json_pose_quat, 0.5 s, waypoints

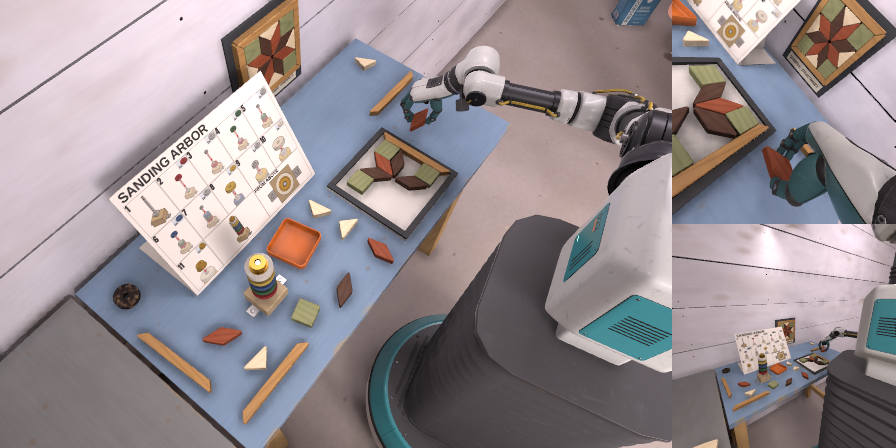R 428 -440 67, 0 -1 -100, 99 16 0, 31, tips 15 24 124, 24 70 126, 6 71 125, -10 41 59, -21 40 54. Base. Camera 271 436 1051, 19 -44 -88, -90 -44 3
{"arm": {"position": [0.428, -0.440, 0.067], "rotation": [0.002, 0.650, 0.760, -0.002], "gripper": 0.031, "thumb": [0.015, 0.024, 0.124], "index": [0.024, 0.070, 0.126], "middle": [0.006, 0.071, 0.125], "ring": [-0.010, 0.041, 0.059], "little": [-0.021, 0.040, 0.054]}, "base": [0.000, 0.000, 0.000]}

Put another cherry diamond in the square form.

{"arm": {"position": [0.450, -0.367, 0.073], "rotation": [-0.001, 0.714, 0.700, -0.002], "gripper": 0.017, "thumb": [0.015, 0.028, 0.123], "index": [0.023, 0.067, 0.124], "middle": [0.006, 0.069, 0.124], "ring": [-0.010, 0.041, 0.060], "little": [-0.021, 0.041, 0.054]}, "base": [0.000, 0.000, -0.001]}
